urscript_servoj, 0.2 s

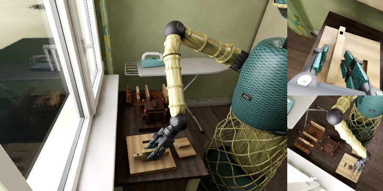R joints 116 10 43 105 69 51 115, 787 24 833, 52 -9 -85, -18 -98 -1, 45. Torso joints 605. Camera 1026 526 1557, -29 -78 -55, -94 35 1
servoj([2.0267, 0.1766, 0.7500, 1.8401, 1.2003, 0.8968, 2.0033])
rq_move(153)
set_torso([0.605])

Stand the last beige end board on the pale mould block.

servoj([2.0277, 0.1774, 0.7504, 1.8401, 1.2022, 0.8965, 2.0017])
